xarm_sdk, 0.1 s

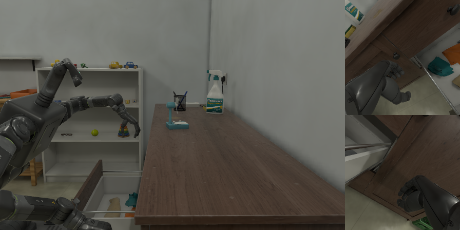R 501 -306 434, 28 0 -96, 96 0 28, 5, tips 15 35 125, 21 57 125, 4 54 126, -12 55 122, -28 54 109. L 504 383 682, -11 0 -99, -99 0 11, 52, tips 15 -14 124, 21 -81 125, 4 -81 125, -13 -81 122, -27 -83 109. Base. Camera 706 -1235 1108, 3 98 -18, 100 -3 1
right.set_servo_cartesian([501.1, -306.5, 434.2, 163.7, 0.0, 90.1])
right.set_gripper_position(45)
right.move_thumb(15.3, 35.2, 124.5)
right.move_index(20.8, 56.9, 125.4)
right.move_middle(3.8, 53.7, 125.6)
right.move_ring(-12.1, 54.7, 121.7)
right.move_little(-27.9, 54.1, 109.1)
left.set_servo_cartesian([503.6, 382.8, 681.9, 173.9, -0.2, -90.1])
left.set_gripper_position(461)
left.move_thumb(15.1, -13.6, 124.0)
left.move_index(21.0, -80.7, 125.1)
left.move_middle(4.1, -80.5, 125.4)
left.move_ring(-12.8, -81.3, 121.8)
left.move_little(-27.4, -83.0, 109.4)
base.move(0.0, 0.0, 0.0)

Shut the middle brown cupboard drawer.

right.set_servo_cartesian([460.6, -306.4, 420.2, 155.7, 0.0, 90.0])
right.set_gripper_position(0)
right.move_thumb(15.3, 40.2, 124.5)
right.move_index(20.8, 52.0, 125.4)
right.move_middle(3.8, 50.7, 125.5)
right.move_ring(-12.1, 51.3, 121.7)
right.move_little(-27.7, 53.8, 109.1)
left.set_servo_cartesian([504.2, 395.6, 690.0, 173.8, -0.2, -90.0])
left.set_gripper_position(460)
left.move_thumb(15.1, -13.7, 124.0)
left.move_index(21.2, -80.9, 125.0)
left.move_middle(4.1, -80.3, 125.3)
left.move_ring(-12.7, -81.3, 121.8)
left.move_little(-27.9, -82.9, 109.6)
base.move(0.0, 0.2, 0.0)
